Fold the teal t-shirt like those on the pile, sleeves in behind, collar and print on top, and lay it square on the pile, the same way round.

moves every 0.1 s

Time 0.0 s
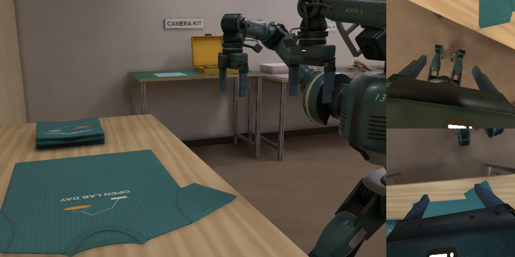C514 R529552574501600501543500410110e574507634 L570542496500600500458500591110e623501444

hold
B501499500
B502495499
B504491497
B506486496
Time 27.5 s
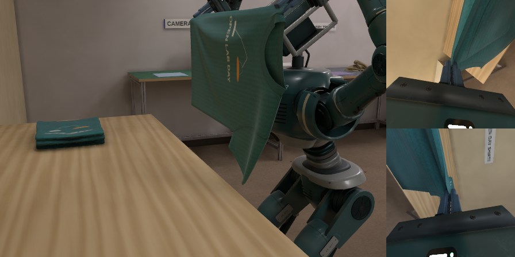C514 R500491645422558475445418482004e532520701 L549489493422558475555582518004e607518466

hold
hold
hold
hold
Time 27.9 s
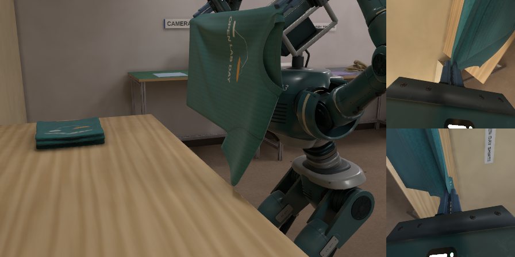C514 R500491644422558475445418482004e532520701 L549489493422558475555582518004e607518466

hold
hold
hold
hold
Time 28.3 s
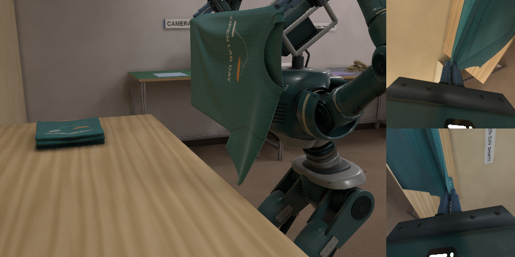C514 R500491644422558475445418482004e532520701 L549489493422558475555582518004e607518466

hold
hold
hold
hold
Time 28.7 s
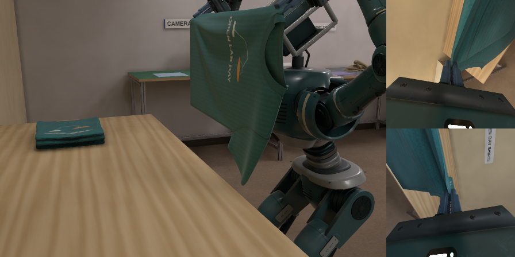C514 R500491644422558475445418482004e532520701 L549489493422558475555582518004e607518466

hold
hold
hold
hold
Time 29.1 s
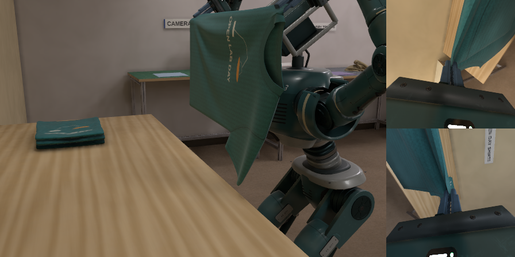C514 R500491644422558475445418482004e532520701 L549489493422558475555582518004e607518466

hold
hold
hold
hold
hold
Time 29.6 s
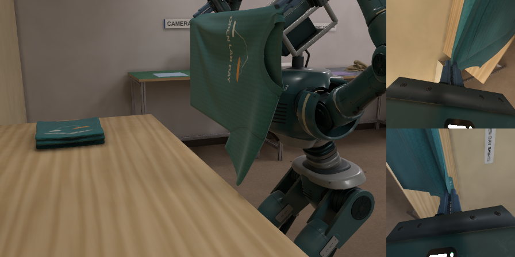C514 R500491644422558475445418482004e532520701 L549489493422558475555582518004e607518466

hold
hold
hold
hold
